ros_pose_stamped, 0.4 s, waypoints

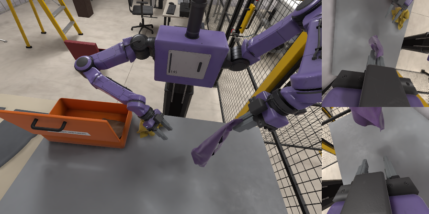R 413 -53 1018, 24 73 -64, 95 -31 0, 47. L 484 168 1260, 1 -38 -93, -100 -3 1, 6. Base. Camera 764 -62 1657, -62 -5 -78, -14 99 4
right_pose: {position: {x: 0.4128, y: -0.0532, z: 1.0182}, orientation: {x: -0.734, y: -0.532, z: -0.341, w: 0.249}}
right_gripper: {position: 0.0469}
left_pose: {position: {x: 0.4839, y: 0.1677, z: 1.2604}, orientation: {x: 0.706, y: -0.682, z: 0.136, w: 0.135}}
left_gripper: {position: 0.0063}
base: {forward: 0.0000, left: 0.0000, turn_left: 0.000}

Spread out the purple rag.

left_pose: {position: {x: 0.4836, y: 0.1678, z: 1.2606}, orientation: {x: 0.706, y: -0.682, z: 0.136, w: 0.135}}
left_gripper: {position: 0.0038}
